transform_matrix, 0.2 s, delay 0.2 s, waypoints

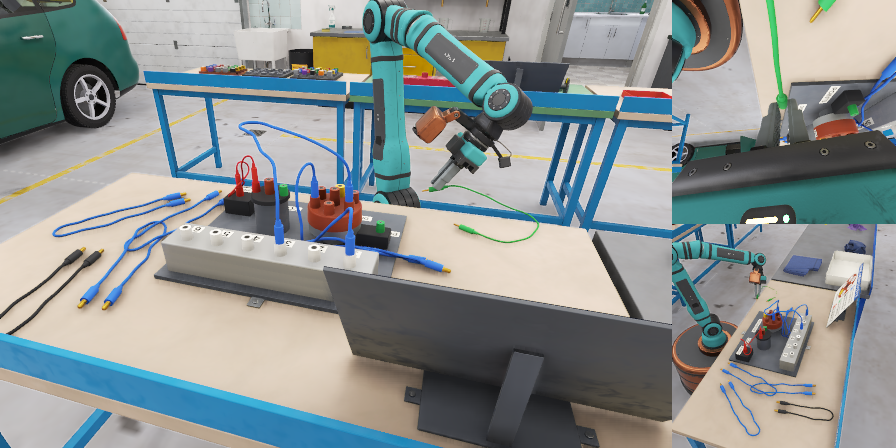R 381 153 82, 19 -55 -82, 94 34 -1, 11. Base. Camera 1303 220 485, -81 -29 -50, -34 94 0
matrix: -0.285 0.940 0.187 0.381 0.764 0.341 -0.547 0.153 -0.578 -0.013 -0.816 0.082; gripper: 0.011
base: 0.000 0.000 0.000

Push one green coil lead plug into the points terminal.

matrix: -0.681 0.681 0.271 0.358 0.629 0.732 -0.262 0.080 -0.376 -0.008 -0.926 0.114; gripper: 0.000
